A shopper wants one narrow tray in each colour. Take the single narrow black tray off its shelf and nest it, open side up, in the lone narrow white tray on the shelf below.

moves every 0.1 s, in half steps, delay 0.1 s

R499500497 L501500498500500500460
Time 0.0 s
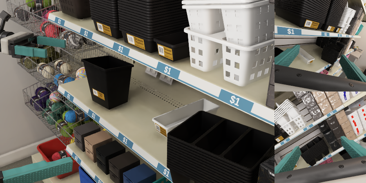C525 R481585345587507549545529416110e343597347 L437585506596507472473492404110e355550444

L518512490505500508460
L546530475509498520460
L568540462513496525500
L581544456516496524460
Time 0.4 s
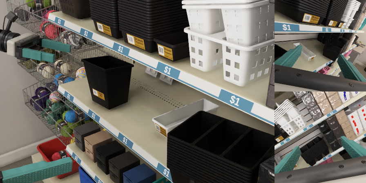C525 R481585345587507549545529416110e343597347 L444589502595517474474494404088e354550442

R500500500 L589540456514496518460
L593534457511494512460
L592528454510490506500
L592522451506488501500
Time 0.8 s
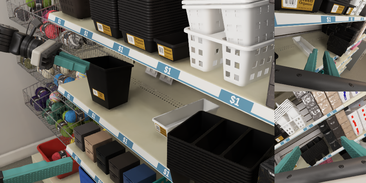C525 R481585345587507549545529416110e343597347 L464597493593530479478501402018e353551439

L589516447500484500500
L585510442494478499500
L571502438488474497500
L550498439480472497500
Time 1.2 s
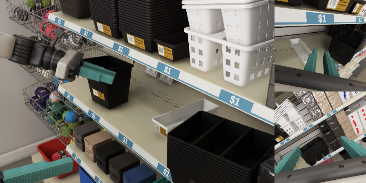C525 R481585345587507549545529416110e343597347 L484601481595530491491499400018e352551438

L530494444477472500500
L518492448474472500500
L510488450474472500500
L506486452474474500500
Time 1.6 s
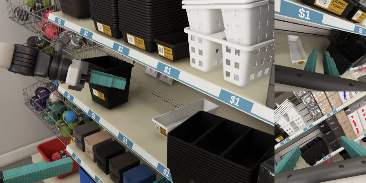C525 R481585345587507549545529416110e343597347 L490600469595530506512481403018e348552435

L503482453474474500500
L501478456474474500500
L501472453474474500500
L501468453474474500500
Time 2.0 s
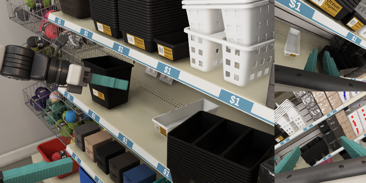C525 R481585345587507549545529416110e343597347 L491595459593533519531462413018e344554430

L506454452476476501500
L515438450477476502500
L525428452487480506500e541484518
L536420461497488512500e561478526
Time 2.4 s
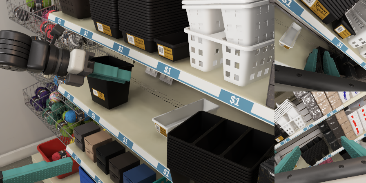C525 R481585345587507549545529416110e343597347 L493584448587538530547449428018e345553431

L544416471508494517500e581476541
L549420481517500522500
L550430488522504525500
L545442492524504526500
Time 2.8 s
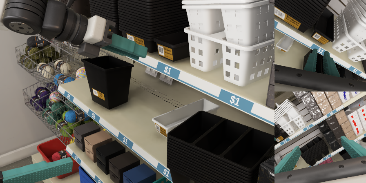C525 R481585345587507549545529416110e343597347 L503566442580549536556462426018e362549439

L538452495524504526500
L534462498524504526500
L530472497522504525500
L524478499520502524500
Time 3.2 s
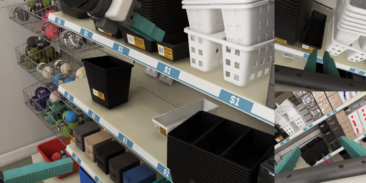C525 R481585345587507549545529416110e343597347 L512557440570558542558488420018e388548449

L516486501513500517500
L504496500506500506500
L497498501
hold
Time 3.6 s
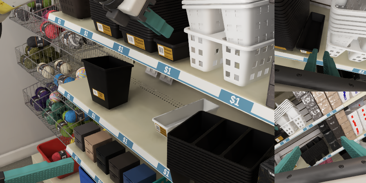C525 R481585345587507549545529416110e343597347 L515555440564562546558500419018e404551450

hold
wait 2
L494498501
hold
L496498500
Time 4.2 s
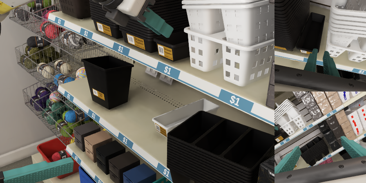C525 R481585345587507549545529416110e343597347 L515555440564561546559500419018e403551450

hold
hold
L510510511
L522522521
L527528524
